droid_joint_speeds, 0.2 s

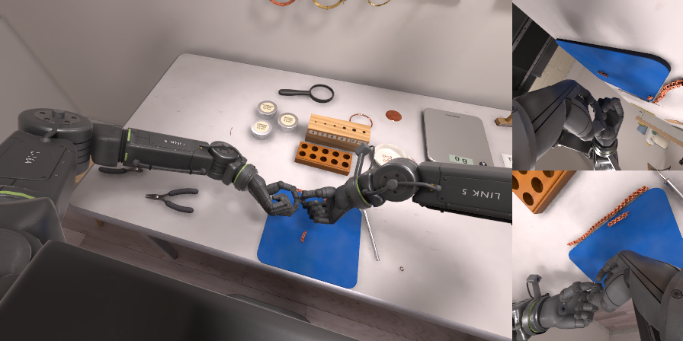R joints 86 41 -119 113 -71 30 -48, 384 -3 819, -18 96 -21, -2 -22 -98, 0, tips 15 30 91, 15 49 92, 6 36 62, -8 34 56, -18 33 50. L joints 61 44 -103 98 -12 45 -53, 387 -4 823, 30 -95 9, 87 31 39, 0, tips 15 -34 90, 16 -43 92, 5 -38 53, -8 -36 47, -19 -36 42. Torso joints 668. Camera 121 20 1325, 52 15 -84, 28 -96 0

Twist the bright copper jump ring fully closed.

[0.47, -0.17, -0.55, 0.41, -1.53, -0.50, 2.09, 1.00, 0.000, 0.000, 0.000, 0.000, 0.000, 0.000, 0.000, 0.000, 0.000, 0.000, 0.000, 0.000, 0.000, 0.000, 0.000, 0.01, 0.00, 0.00, 0.01, 0.00, 0.00, 0.01, 1.00, 0.000, 0.000, 0.000, 0.000, 0.000, 0.000, 0.000, 0.000, 0.000, 0.000, 0.000, 0.000, 0.000, 0.000, 0.000, -0.002]
